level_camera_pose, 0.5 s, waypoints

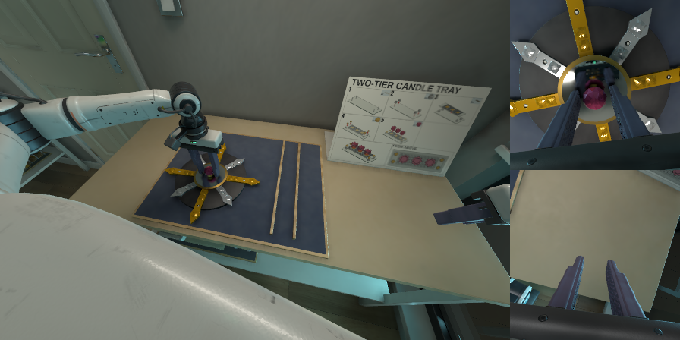R 412 332 146, 16 95 27, 99 -16 -3, 35. L -159 457 373, 0 100 0, -97 0 22, 46. Base. Head 23 50. Camera 510, 0 77 64, 100 0 0
R603583287516595527599484497035 L460614343500600500403500522046 B500500500 E500500

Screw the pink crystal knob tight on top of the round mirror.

L460614343500600500433500426046
